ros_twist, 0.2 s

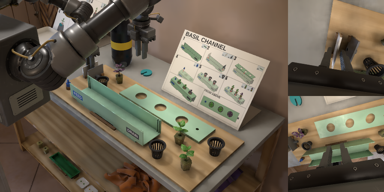R 538 -258 1056, 0 0 -100, -17 -99 0, 24. L 585 86 863, 0 0 -100, -17 -99 0, 24. Base. Camera -425 -947 1682, 67 47 -57, 58 -82 0

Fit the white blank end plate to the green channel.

right_twist: {linear: {x: 0.000, y: 0.000, z: 0.000}, angular: {x: 0.00, y: 0.00, z: 0.00}}
right_gripper: {position: 0.024}
left_twist: {linear: {x: -0.002, y: 0.004, z: 0.002}, angular: {x: 0.03, y: -0.03, z: 0.00}}
left_gripper: {position: 0.000}
cmd_vel: {linear: {x: 0.000, y: 0.000}, angular: {z: 0.00}}
